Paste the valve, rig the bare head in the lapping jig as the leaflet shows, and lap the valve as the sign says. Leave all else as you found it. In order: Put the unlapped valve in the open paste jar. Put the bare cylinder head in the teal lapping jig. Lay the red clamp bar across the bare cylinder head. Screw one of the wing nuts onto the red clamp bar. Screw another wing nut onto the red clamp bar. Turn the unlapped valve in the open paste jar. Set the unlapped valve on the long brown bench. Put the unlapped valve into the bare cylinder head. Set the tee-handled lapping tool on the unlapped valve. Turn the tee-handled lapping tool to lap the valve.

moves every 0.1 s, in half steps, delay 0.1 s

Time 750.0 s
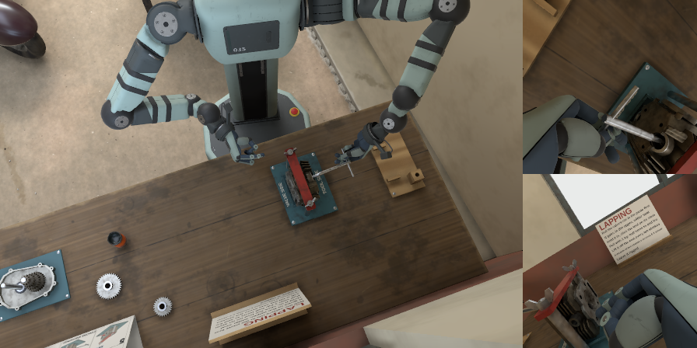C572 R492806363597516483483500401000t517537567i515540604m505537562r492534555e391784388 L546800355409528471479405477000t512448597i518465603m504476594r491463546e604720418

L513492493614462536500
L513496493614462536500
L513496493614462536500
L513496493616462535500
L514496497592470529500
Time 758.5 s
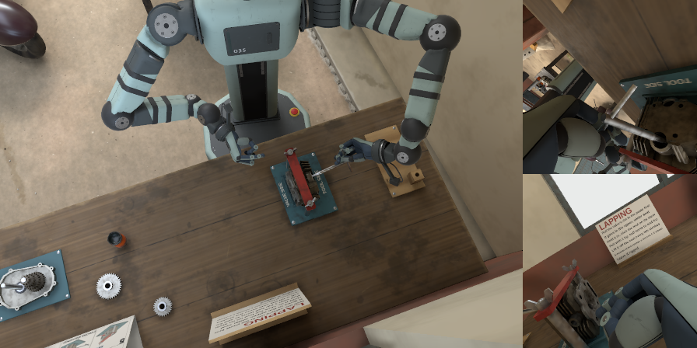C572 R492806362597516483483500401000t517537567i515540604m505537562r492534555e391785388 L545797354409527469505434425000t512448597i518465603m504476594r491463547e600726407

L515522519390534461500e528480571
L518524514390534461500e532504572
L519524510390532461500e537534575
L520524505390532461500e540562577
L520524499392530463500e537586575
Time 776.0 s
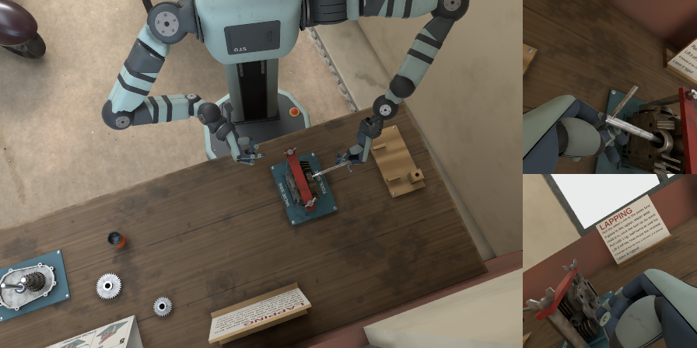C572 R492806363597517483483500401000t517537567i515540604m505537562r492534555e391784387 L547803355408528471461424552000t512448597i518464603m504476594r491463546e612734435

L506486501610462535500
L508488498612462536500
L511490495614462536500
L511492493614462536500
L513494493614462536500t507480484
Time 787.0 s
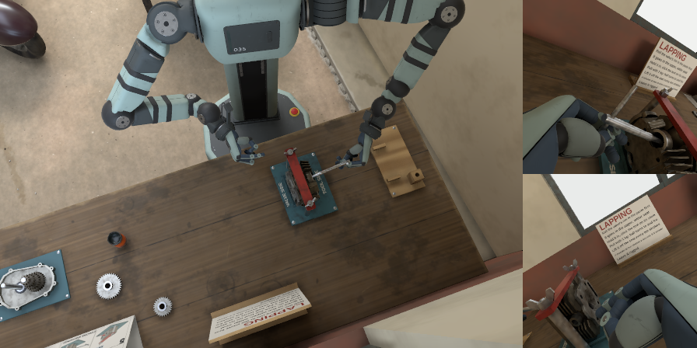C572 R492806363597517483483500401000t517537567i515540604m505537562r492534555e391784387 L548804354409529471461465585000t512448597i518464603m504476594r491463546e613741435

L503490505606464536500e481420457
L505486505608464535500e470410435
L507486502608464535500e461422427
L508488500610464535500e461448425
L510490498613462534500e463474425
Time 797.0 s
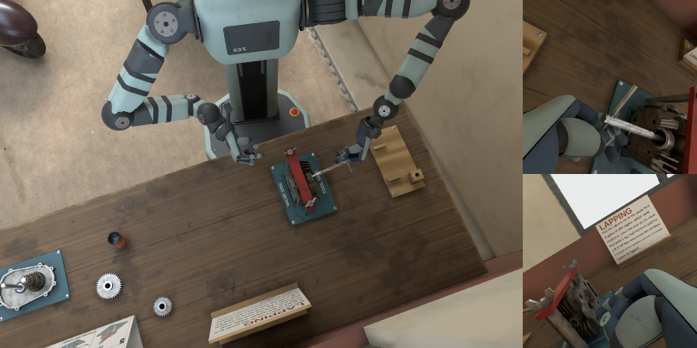C572 R492806363597517484483500401000t517537567i515540604m505537562r492534555e392784387 L547804356408528471460426555000t512448597i518465602m504476594r491463546e611730432

L522516488401526467500
L523512486404524468500
L521506486402526469500
L519498487395530466500
L515492494427520479500
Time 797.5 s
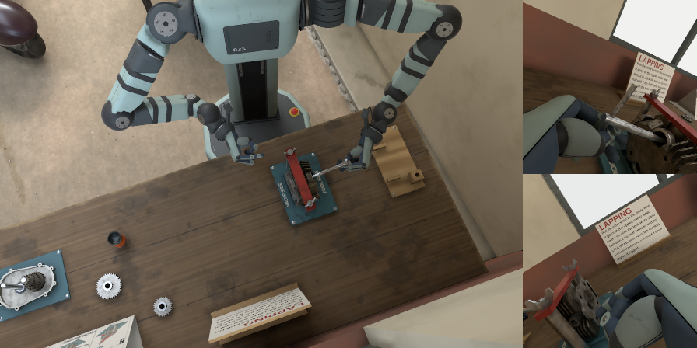C572 R492806362597517483483500401000t517537567i515540604m505537562r492534555e392784387 L549806352409530471472508596000t512448597i518465603m504476594r491463546e611745428

L510490506501496504500
L506488515564476525500
L503488520589470534500
Re498498499 L504490516593470533500e513464579
L502492510597468534500
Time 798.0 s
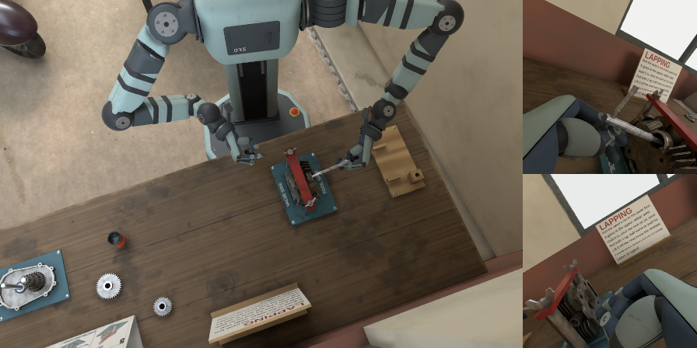C572 R492806363597516484483500401000t517537567i515540604m505537562r492534555e392784387 L548805353409529471464481592000t512448597i518465603m503476594r491463546e612743432

L504490507601466535500
L504488507604466536500
L505488505605464534500
L507486502609464533500
L508486500611462534500
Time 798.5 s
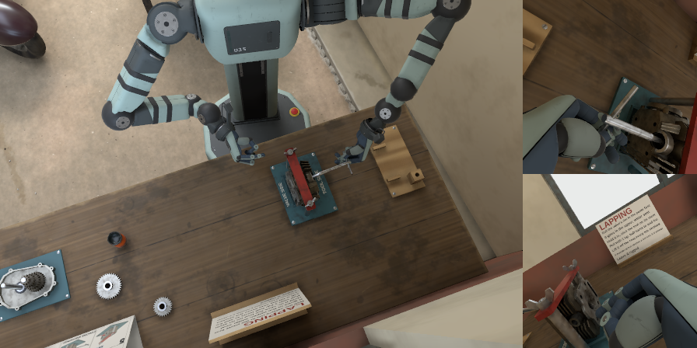C572 R492806362597517483483500401000t517537567i515540604m505537562r492534555e392784387 L547802355409528471464411528000t512448597i518465602m503476594r491463546e610727430

L510488498614462536500
L511490495614462536500
L513492493614462536500
L513494493614462536500
L513496493614462536500
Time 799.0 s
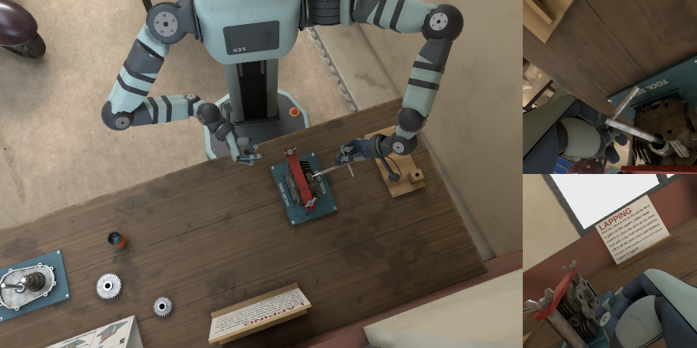C572 R492806362597517483483500401000t517537567i515540604m505537562r492534555e392784387 L546798353409528471499427432000t512448597i518465602m503476594r491463546e600721410

L513496493614462536500
L511496501567476521500
L508498515482504494500
L504500526417524473500
L505506530392532465500
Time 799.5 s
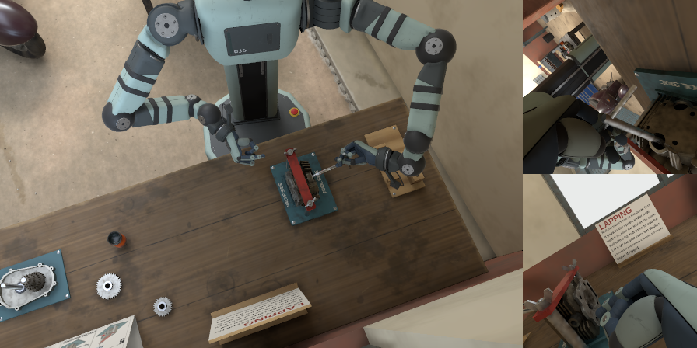C572 R492806362597517483483500401000t517537567i515540604m505537562r492534555e392784387 L546797352409528470518461410000t512448597i518465602m503476594r491463546e599733403

L511514526388534462500e518440564
L514518521390534461500e526466570
L516522517390534461500e530492573
L517524512390532461500e535516574
L518524508390532461500e540544577
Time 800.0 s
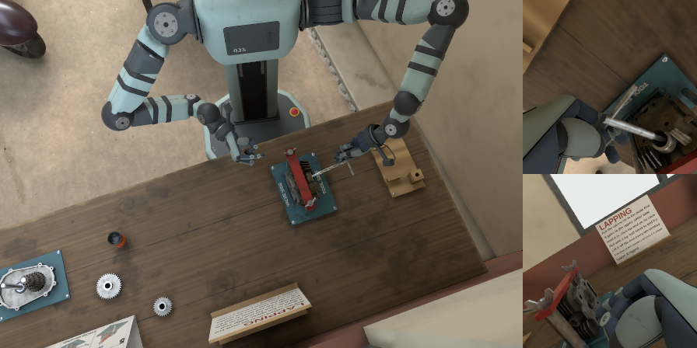C572 R492806362597516484483500401000t517537567i515540604m505537562r492534555e391784387 L546800356408527471476404485000t512448597i518465602m503476594r491463547e604720419

L519524503392532463500e540572577
L522522497394530464500
L521520493395528466500
L520518491397528466500
L522514488401526467500
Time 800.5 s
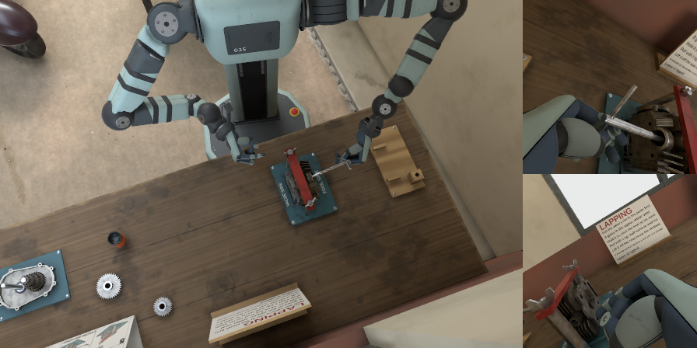C572 R492806363597517483483500401000t517537567i515540604m505537562r492534555e391784387 L548805355408528471461446574000t512448597i518465602m503476594r491463546e612737436

L521510486404524468500
L521502486400528469500
L517496487395530468500
L509494494422522478500
L500498498463508491500
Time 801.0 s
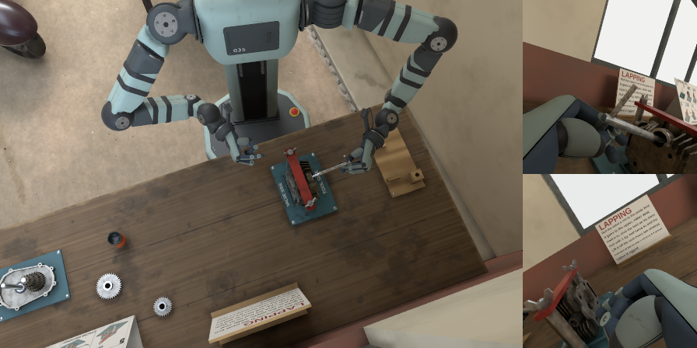C572 R492806362597517483483500401000t517537567i515540604m505537562r492534555e391784387 L549806350409530471481532593000t512448597i518465602m503476594r491463546e610749423

L492500500
L485502499
L485502498
hold
hold
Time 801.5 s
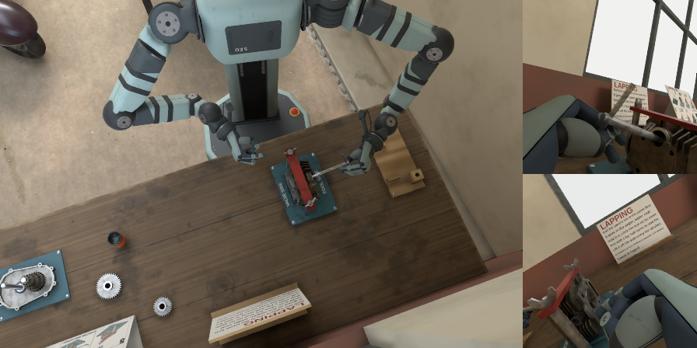C572 R493806363597517484483500401000t517537567i515540604m505537562r492534555e392784387 L548806350410530469482541590000t512447596i518465602m504476594r491464546e608754418

hold
L501496504
L508494508
L513492509
L515492509505500505500
L509492510537488516500
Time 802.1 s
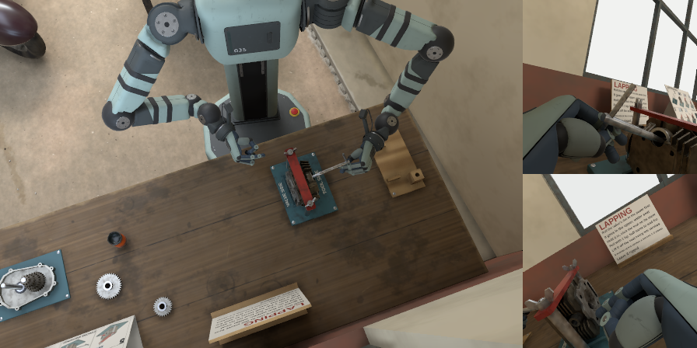C572 R492806362597517483483500401000t517537567i515540604m505537562r492534555e391784387 L549806350410530469483540590000t512447596i518465602m504476594r491463546e608753419

L505490513572476525500
L504490517591470533500
Re500498500 L502490516593470535500e517460584
L503492512595470534500
L502490510599468535500
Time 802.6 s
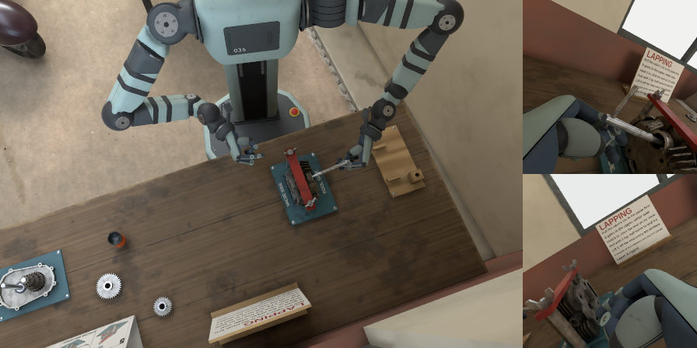C572 R492806363597517483483500401000t517537567i515540604m505537562r492534555e391784387 L548805353409529470464479591000t512448597i518465602m503476594r491463546e612742434

L504490507603466534500
L505488505605464534500
L507486502607464533500
L508486500610464535500
L510488498612462536500
